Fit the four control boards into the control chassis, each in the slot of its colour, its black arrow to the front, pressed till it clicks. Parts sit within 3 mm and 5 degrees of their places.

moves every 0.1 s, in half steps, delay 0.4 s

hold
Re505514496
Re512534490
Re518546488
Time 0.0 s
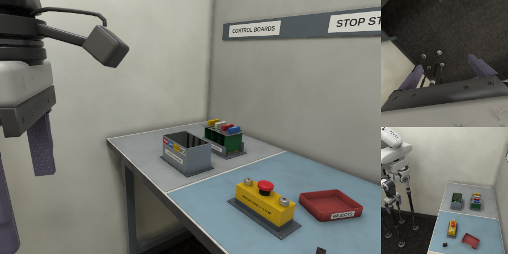C517 R465535300500600499530499405110e379500281

Re515538490
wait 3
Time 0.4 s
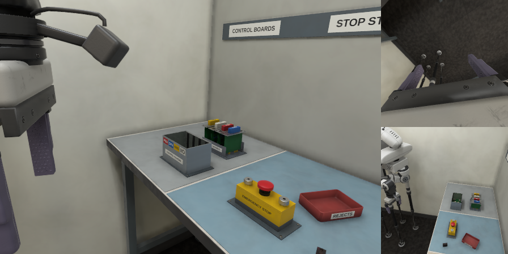C517 R465535300500600499530499405110e381503280

B501500500
B508500500
B522500500
B538500499
B550500499
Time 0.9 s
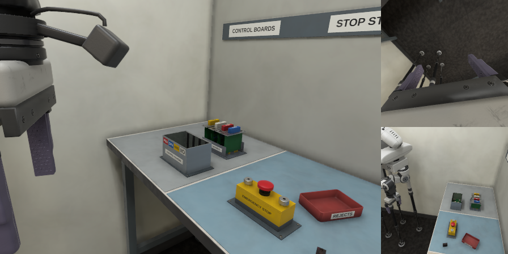C517 R465535300500600499530499405110e383508279

B557500499
B558500500
B554500500
B545500500
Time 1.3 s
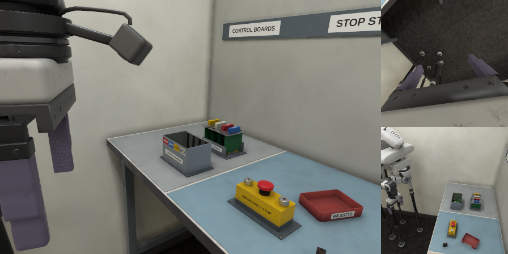C517 R473534302500600499530499405110e390508281

B532500499
B515500499
hold
hold
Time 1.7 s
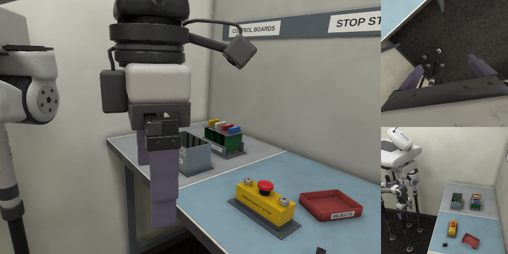C517 R499535311500600499530499405110e418508290

hold
hold
hold
hold
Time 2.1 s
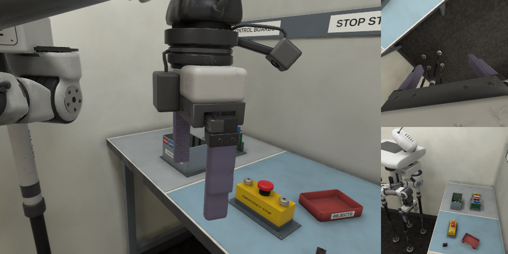C517 R504535312500600499530499405110e421508291

R504502517500500500460e501480504
R510504538500500500460e500456510
R519506565500498500460e508434517
R524510584e528444516
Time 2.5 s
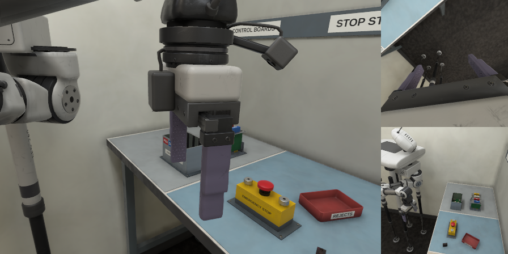C517 R504535312500600499530499405110e421508291

R528512598500496500460e549468510
R528514605502494499460e563484508
R528512605502494499460e572490509
R527512604500494500467e581500512
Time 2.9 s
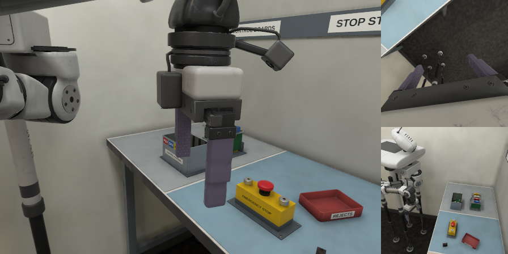C517 R506536319500600499531499405104e422499293

R528512605500494500500e585498516
R530514604500494500500e586490524
R529512603503494500500e585484532
R528512605503492500500e588486539
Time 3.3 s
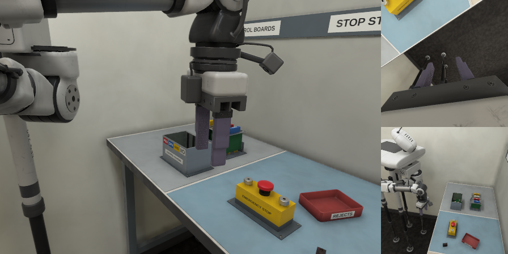C517 R512538344500600499534499406039e439494296

R528512605502492499500e589492544
R528512605500494500500e599518543
R529512603500494500500e598520552
R529514603502494499500
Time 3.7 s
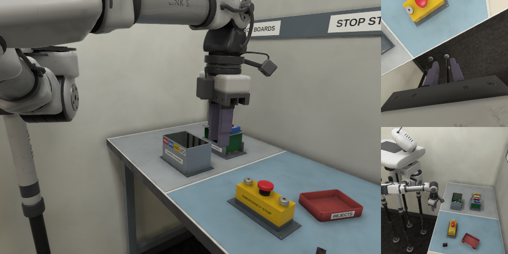C517 R518541363500600499538499407028e453492300

R528512605502494499500
R528512605500494500500
R530512604500492500500e571496579
R529512603502492499500e564496582
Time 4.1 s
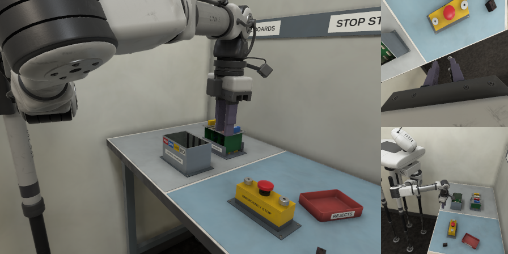C517 R524544386499600499543500410028e474493311

R527512604502494499500e559502586
R527512604502494499500e554506590
R528514605502494499500e550508594
R528514605502494499500e546510599
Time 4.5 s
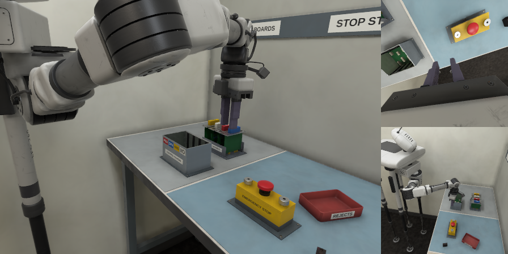C517 R530547411499600499548500412028e494493331

R528512605500494500500e539512600
R530512604500494500500e533516602
R529514603502492499500e527518604
R529514603502492499500e520520605
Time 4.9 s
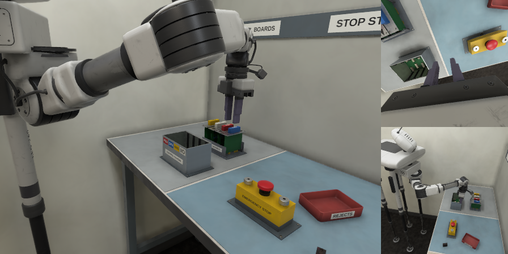C517 R535549431500600500551500414028e502494346

R528514605502494499500e512520608
R527516601502496499500e506522606
R525530588502496499500e501528594
R521546568e499534572
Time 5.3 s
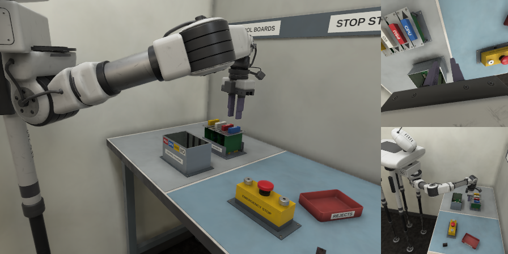C517 R541552453500600499555500417028e510497368

R514546540e500528541
R507538515
R501520502
hold
